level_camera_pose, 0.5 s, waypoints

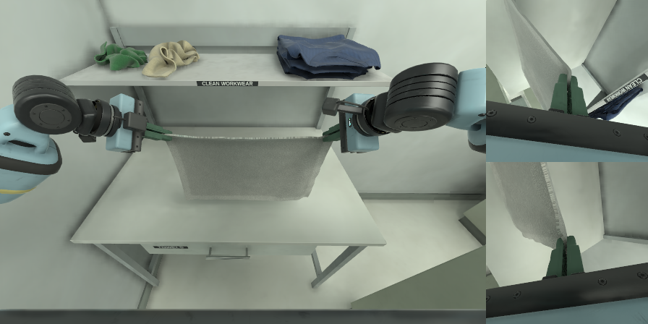R 222 261 376, -12 75 65, 0 -65 76, 3. L -199 260 377, 51 66 56, 0 -65 76, 3. Base. Head 0 43. Camera 1414, 0 68 73, 100 0 0
R556565344488575565500435576003 L450565344551566556500435576003 B500500500 E500500

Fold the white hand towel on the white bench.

R555570341488576564501435576000 L450569342551566556500435576000
